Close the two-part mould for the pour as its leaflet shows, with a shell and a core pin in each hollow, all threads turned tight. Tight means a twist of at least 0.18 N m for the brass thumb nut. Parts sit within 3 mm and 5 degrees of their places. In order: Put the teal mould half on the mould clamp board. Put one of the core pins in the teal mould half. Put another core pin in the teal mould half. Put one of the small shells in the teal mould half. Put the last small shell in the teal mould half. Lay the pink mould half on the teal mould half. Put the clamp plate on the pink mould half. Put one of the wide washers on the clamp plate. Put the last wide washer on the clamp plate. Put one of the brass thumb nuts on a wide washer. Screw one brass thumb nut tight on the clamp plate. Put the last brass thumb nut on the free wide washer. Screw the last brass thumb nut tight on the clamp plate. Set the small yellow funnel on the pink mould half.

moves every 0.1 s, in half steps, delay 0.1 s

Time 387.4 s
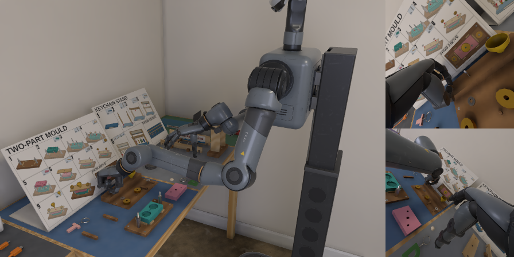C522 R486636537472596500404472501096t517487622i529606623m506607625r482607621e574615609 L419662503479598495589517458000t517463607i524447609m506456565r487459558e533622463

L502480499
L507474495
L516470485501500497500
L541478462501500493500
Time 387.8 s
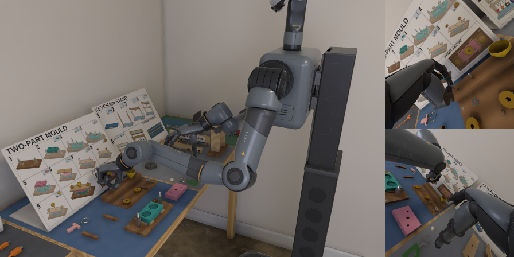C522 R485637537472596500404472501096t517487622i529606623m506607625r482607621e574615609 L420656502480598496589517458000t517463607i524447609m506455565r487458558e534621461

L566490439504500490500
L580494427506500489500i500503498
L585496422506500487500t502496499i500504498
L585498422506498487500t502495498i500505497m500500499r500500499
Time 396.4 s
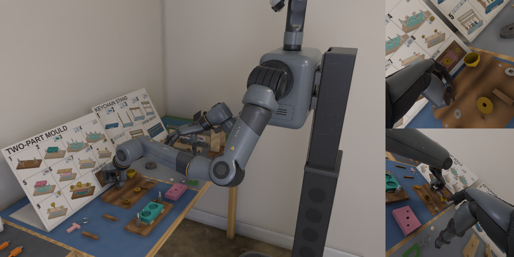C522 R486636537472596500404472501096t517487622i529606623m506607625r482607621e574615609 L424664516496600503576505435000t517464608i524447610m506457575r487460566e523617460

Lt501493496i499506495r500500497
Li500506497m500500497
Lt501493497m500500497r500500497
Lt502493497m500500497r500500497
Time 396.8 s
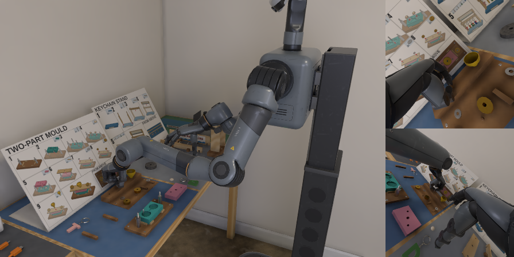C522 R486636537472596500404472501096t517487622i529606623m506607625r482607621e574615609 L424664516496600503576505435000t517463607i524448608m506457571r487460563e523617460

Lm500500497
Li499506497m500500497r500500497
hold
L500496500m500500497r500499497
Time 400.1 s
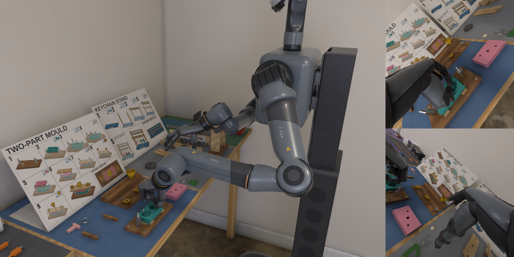C522 R486636537472596500404472501096t517487622i529606623m506607625r482607621e574615609 L465661479500600504571503430000t517463607i524448608m506456564r487458557e565607433

L499504498
L500504500
L500504500
L500506500
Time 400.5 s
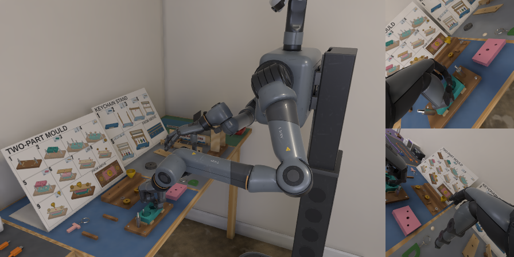C522 R486636537472596500404472501096t517487622i529606623m506607625r482607621e574615609 L465662479500600504571503430000t517463607i524448608m506456564r487458557e565607433

L500506500
L500506500
hold
hold
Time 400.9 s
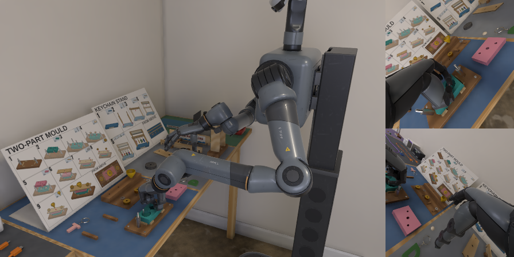C522 R486636537472596500404472501096t517487622i529606623m506607625r482607621e574615609 L464663479500600504571503430000t517463607i524448608m506456564r487458557e565608433

hold
Lt502496498i500504498r500499500
Lt500499500i500501500r500499500
Lt500501500i500499500r500501500
Lt500502500i500498500r500501500
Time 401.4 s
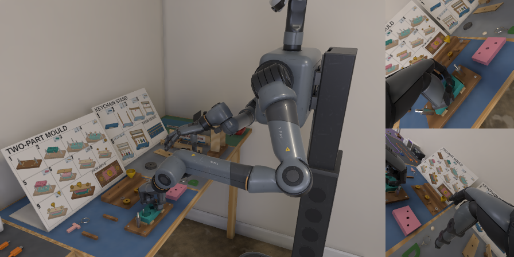C522 R486636537472596500404472501096t517487622i529606623m506607625r482607621e574615609 L464663479500600504571503430000t516463607i524447609m506456564r486458557e565608433

Lt500503500i500497500
Lt500503500i500497500
Lt500505500i500493500m500501504r500501503
Lt501503500m500501507r500501505
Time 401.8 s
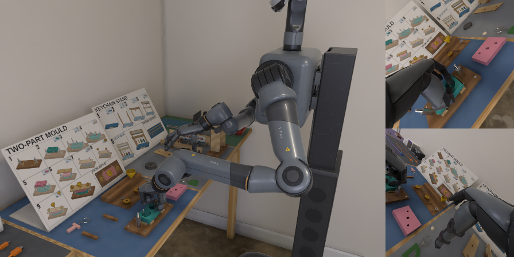C522 R486636537472596500404472501096t517487622i529606623m506607625r482607621e574615609 L465663479500600504571503430001t516467607i525443609m506456564r487459557e565608433

Lm500501507r500500507
Lm500500506r500501506
Lm500499504r500500504
Lm500499503r500500503
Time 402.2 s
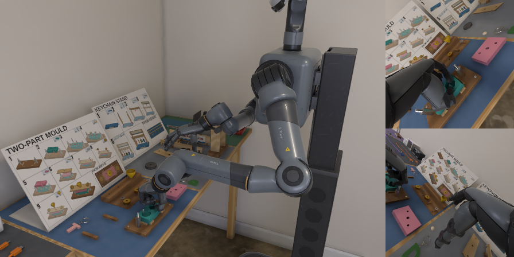C522 R486636537472596500404472501096t517487622i529606623m506607625r482607621e574615609 L465663479500600504571503430005t517469607i525439609m506457573r487460565e565608433

hold
Lm500500501r500500501
hold
R494500502500496500500 L502494499t500503500i500497500
R483500505501490497500 L502482499
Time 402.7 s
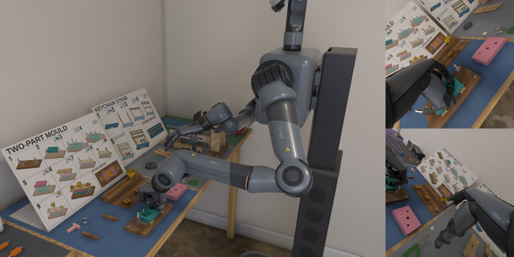C522 R485637537472596500404472500096t517487622i529606623m506607625r482607621e574615609 L465663479499600504571503430006t517469607i525438609m506456574r487460567e565608433

R465502510503480497500 L500466506497502499500
R444504516502470495500 L502448521497504499500
R425508522503458492500 L506450547500510500500
R408508524504448490500 L511474582500520500500
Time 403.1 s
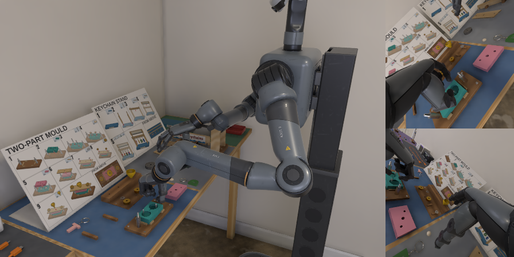C522 R474638540477597497405477478096t517487622i529606623m506607625r482607621e567608615 L466653484500600503568502427009t517472607i526436609m506456574r487460567e563606432

R401506527504444490500e419408535 L515494606498526501500
R399506528503444490500e413398520 L518500614498526501500
R407502527503452492500e426418493 L519500615500526500500
R427500521502462495500e444444473 L519498615500528500500
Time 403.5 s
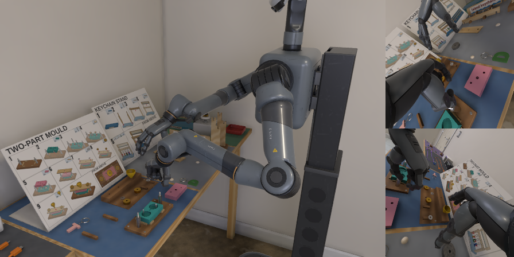C522 R455639546487599493418485445096t517487622i529606623m506607625r482607621e553593619 L469653505500600502555501416009t517472607i526436609m506456574r487460567e557609434

R455498512501474497500e462462475 L520498613500528500500e441526541
R481498506e483482490 L520500613500526500500e442528549
L519514605498524501500e449524549
L515542580498520501500
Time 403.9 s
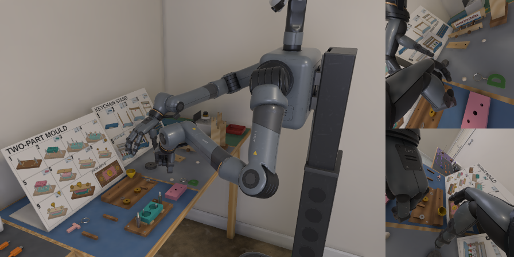C522 R447639548490599492427487432096t517487622i529606623m506607625r482607621e544584615 L474654533500600500534500406009t517472607i526436609m506456574r487460567e541616446

L509560550500512500500
L504558520
L501546504
L501534497
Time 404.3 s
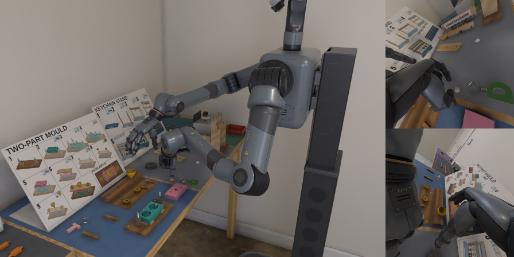C522 R447639548490599492427487433096t517487622i529606623m506607625r482607621e544584615 L475666539500600500529500404009t517472607i526436609m506456574r487460567e539618450

L499520498
L500508500
hold
hold
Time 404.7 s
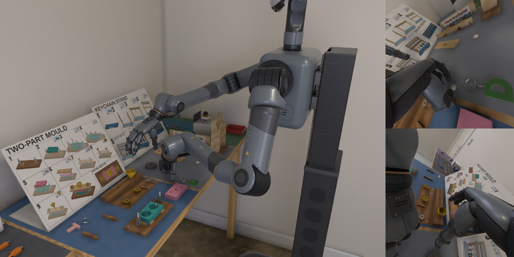C522 R447639548490599492427487433096t517487622i529606623m506607625r482607621e544584615 L475669539500600500529500404009t517472607i526436609m506456574r487460567e540619451

hold
L500502500
L500506500500502500500
L500510500
L498510501
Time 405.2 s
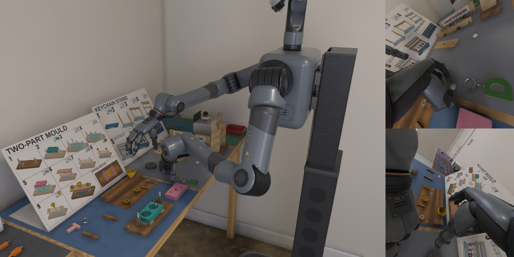C522 R447639548490599492427487433096t517487622i529606623m506607625r482607621e544584615 L475670539500600500528500404009t517472607i526436609m506456574r487460567e540619451

L500510500
L500508500
hold
hold
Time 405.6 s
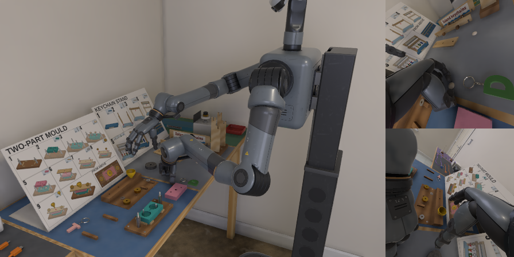C522 R447639548490599492427487433096t517487622i529606623m506607625r482607621e544584615 L475671539500600500528500404009t517472607i526436609m506456574r487460567e540619451

Lt500499500i500502500
Lt500495500i499505500
hold
Li500505500
Li500505500
Lt500502500i500501500
